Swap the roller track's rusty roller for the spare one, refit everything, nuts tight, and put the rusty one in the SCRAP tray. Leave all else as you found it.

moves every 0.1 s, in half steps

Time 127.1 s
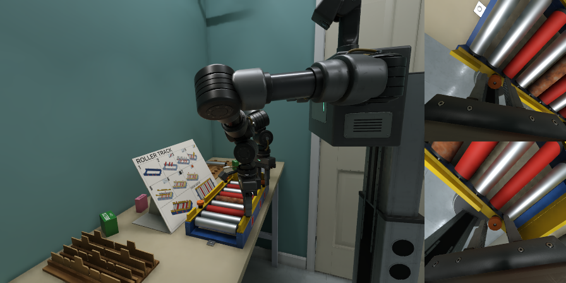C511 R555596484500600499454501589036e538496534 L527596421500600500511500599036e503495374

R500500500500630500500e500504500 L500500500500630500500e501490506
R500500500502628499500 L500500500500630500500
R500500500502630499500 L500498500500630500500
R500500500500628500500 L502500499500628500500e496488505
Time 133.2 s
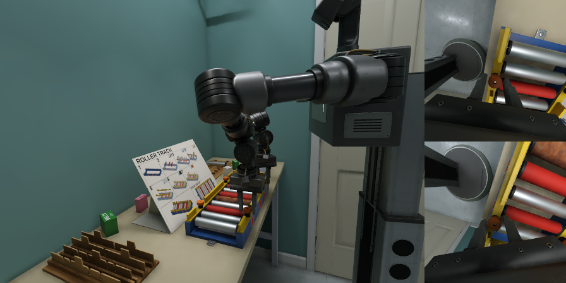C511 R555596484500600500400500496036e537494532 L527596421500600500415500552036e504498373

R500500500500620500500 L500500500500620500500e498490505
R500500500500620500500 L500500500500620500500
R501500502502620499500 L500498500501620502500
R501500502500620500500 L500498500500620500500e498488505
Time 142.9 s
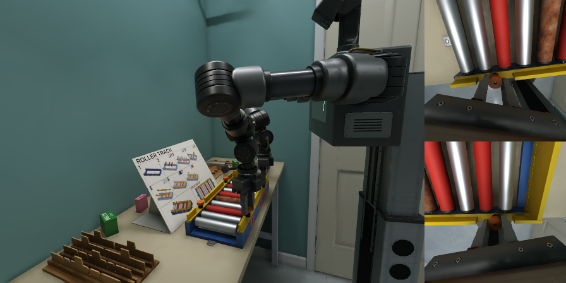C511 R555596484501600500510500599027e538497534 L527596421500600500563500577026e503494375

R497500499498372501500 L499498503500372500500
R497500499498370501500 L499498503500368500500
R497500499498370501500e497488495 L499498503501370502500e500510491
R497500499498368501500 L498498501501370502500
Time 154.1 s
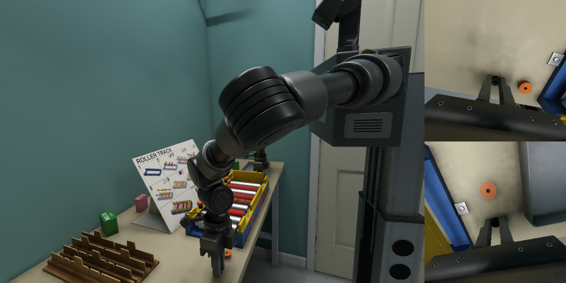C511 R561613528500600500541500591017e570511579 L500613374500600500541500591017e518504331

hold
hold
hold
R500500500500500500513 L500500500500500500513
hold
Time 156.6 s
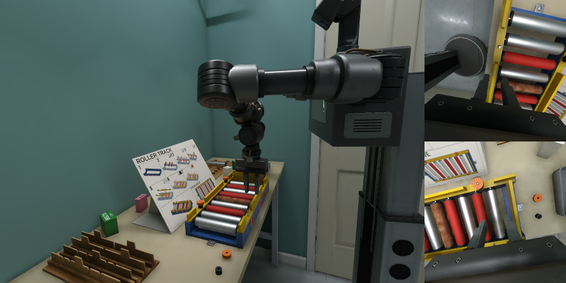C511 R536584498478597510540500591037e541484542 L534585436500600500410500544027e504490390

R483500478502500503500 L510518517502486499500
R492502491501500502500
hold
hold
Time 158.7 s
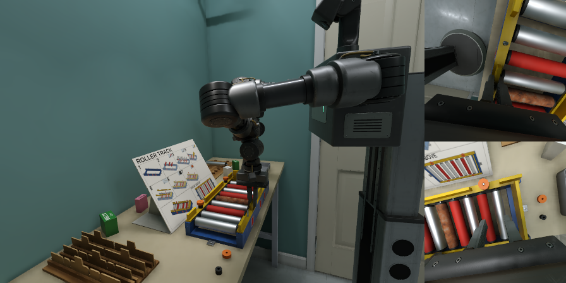C511 R534584496476597510541500591037e539484538 L534599438500600501409500541007e504502392

hold
hold
L502492499
L502482499
L500466500
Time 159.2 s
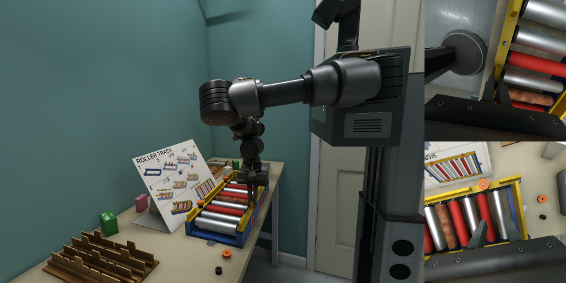C511 R534584496476597510541500591037e539484538 L535597438500600500409500540007e504501392

L500452500
L500442500e498448501
L499442498e496446498
Re501500502 L489450485e497452479
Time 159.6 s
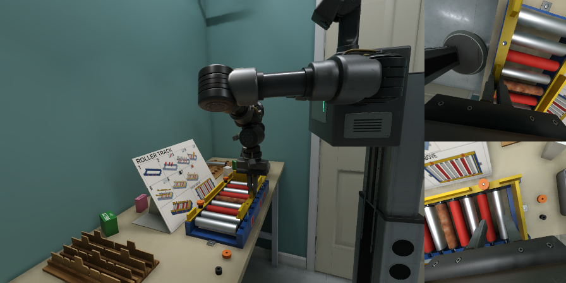C511 R534584496476597510541500591037e539484538 L534586437500600500409500541007e504492392

L474462466
L455480436
L435492415
L428502401500500500500
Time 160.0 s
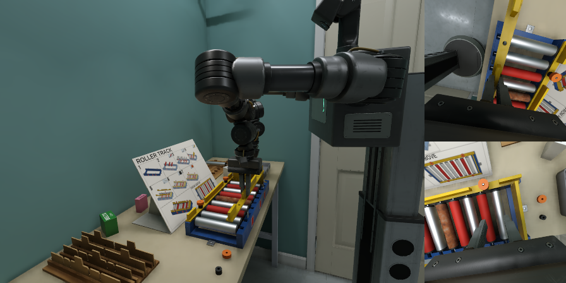C511 R534584496476597510541500591037e539484539 L524582424500600500409500541007e503487376

R500500496 L423504397
R494500485 L426502397e525494382
R486500467 L426502397e531490388
R473500437 L425502400e533490401
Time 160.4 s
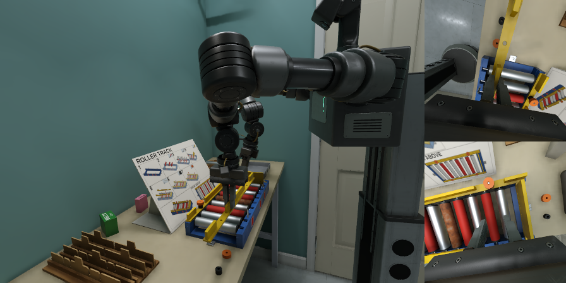C511 R532584492476597510541500591037e538484536 L509583404500600500409500541007e508486352

R462500413 L423504397
R455498397 L422502395
R454500390 L424502394
R456502394 L428500401
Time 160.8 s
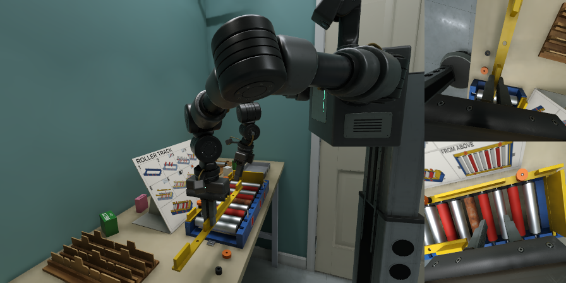C511 R523584471477597510541500591037e534485518 L493584383500600501409500541007e515486335

R459506404e495508406 L432500408e524496461
R467522426 L445500428
R476538449 L460500449
R488548475 L479500475
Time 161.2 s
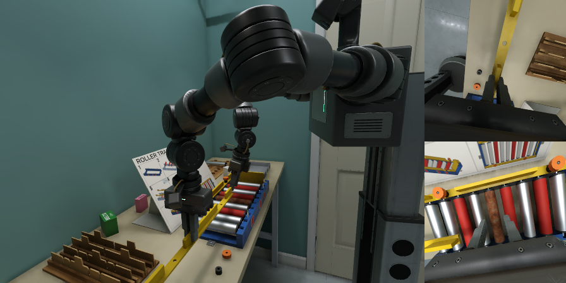C511 R517590457477597511541500591037e534489502 L483584369500600501409500541007e518486329

R497544490 L493498492
R500526500 L501498502
R501510502
hold
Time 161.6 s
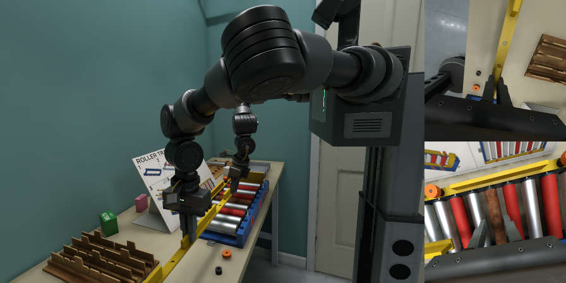C511 R517594457476597510540500591037e534494500 L482584369500600500409500541007e519486329

hold
hold
hold
hold
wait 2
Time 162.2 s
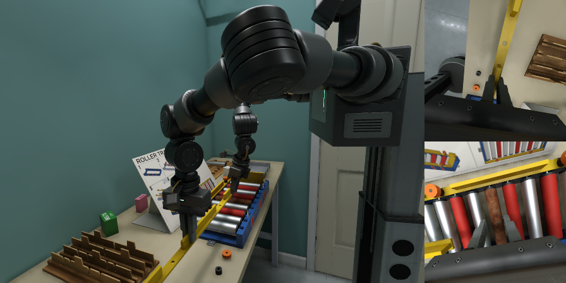C511 R517594457476597510540500591037e534494501 L482584369500600500409500541007e519486329

L501498502
hold
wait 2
R501516502
R500532500
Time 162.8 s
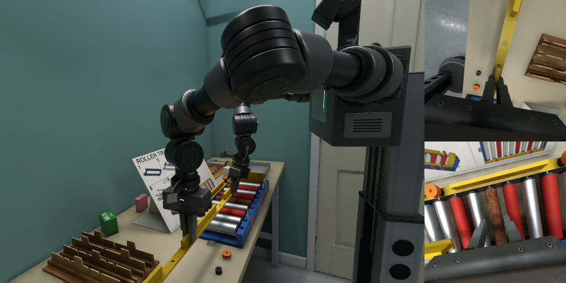C511 R517595457476597510541500591037e534495501 L482584369500600500409500541007e518486329

R500544500
R498546501
R500540500
R500526500
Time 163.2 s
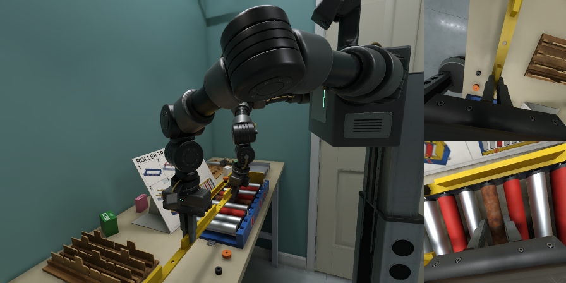C511 R517604457477597510541500591037e534502499 L482584369500600500409500541007e518486329

Re502520503
hold
hold
hold
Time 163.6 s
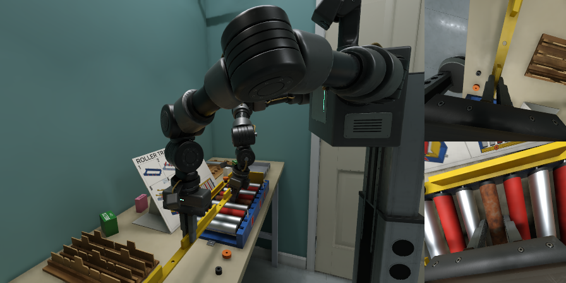C511 R517605457476597510541500591037e535504500 L482584369500600500409500541007e519486329

R500500500500500500479
hold
hold
hold
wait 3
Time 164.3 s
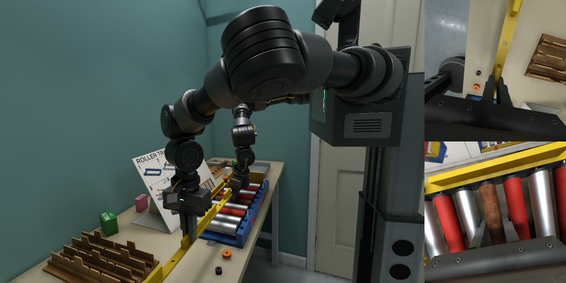C511 R517605457476597511541500591031e535504500 L482584369500600500409500541007e519486329

hold
R502492499495500491500
R503482498493500483500
R503476498490500478500
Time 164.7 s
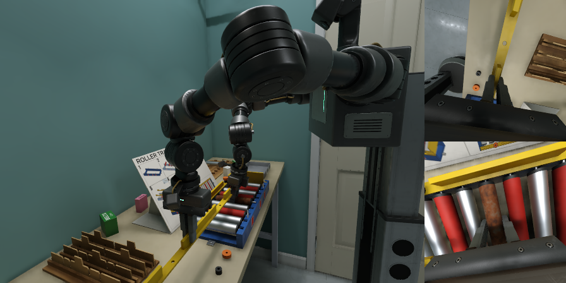C511 R517604457484598507541500591031e534503502 L482584369500600500409500541007e519486329

R503478498491500480500
R509484495492500486500
R517490493
R523494492
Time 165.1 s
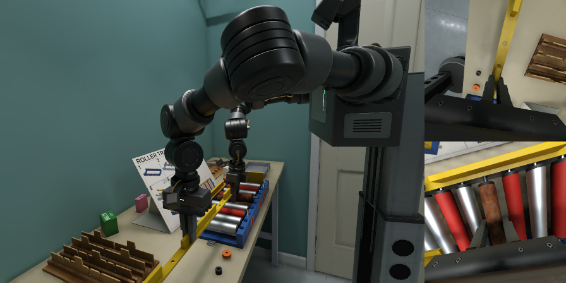C511 R519601456492600503541501591031e534502505 L482584369500600500409500541007e519486329

R523490492
R517464493
R509438500
R506422515e496438518 Le500498500
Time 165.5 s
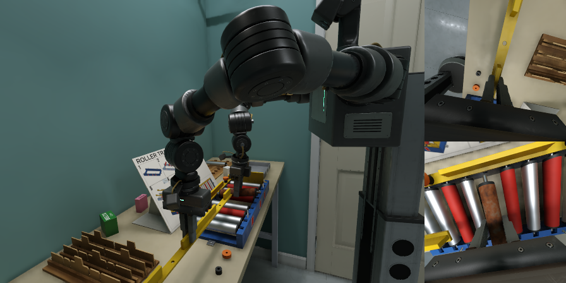C511 R522593455492600503541501591031e534498506 L482584369500600500409500541007e519486329

R506424535502500499500
R509446568503498501500
R514476602502500503500
R518494625
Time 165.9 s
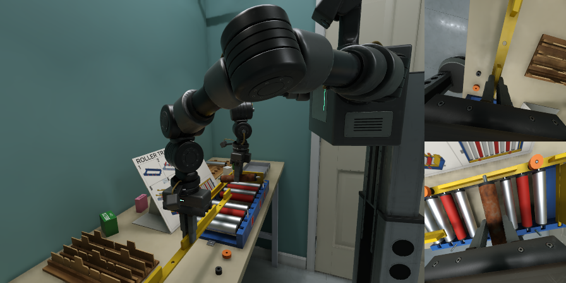C511 R524584470490599504541500591031e534488518 L482584369500600500409500541007e518486329

R519500634502500503500
R520500636502500503500e533490619
R520498632502500503500e542486619
R519498630502500503500e551488618
